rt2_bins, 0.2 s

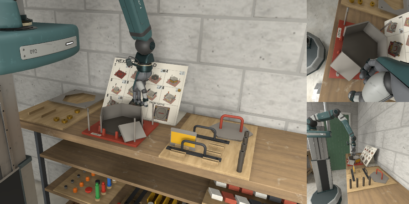R 248 458 167, 43 -42 -80, -58 55 -60, 20, tips 16 38 123, 23 72 97, 5 75 103. Base. Camera 545 -494 553, -25 90 -35, 96 27 3

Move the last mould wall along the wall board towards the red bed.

0 150 124 128 128 127 99 197 128 128 128 128 128 128 128 128 128 128 128 128
